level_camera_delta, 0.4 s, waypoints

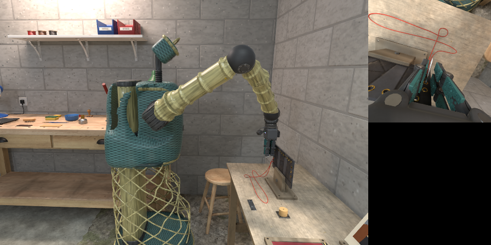R 496 458 1283, 2 100 0, 5 0 100, 17. Base. Camera 1326, 0 22 98, 100 0 0

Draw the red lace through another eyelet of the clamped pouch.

R504501500501500500484 B500500500
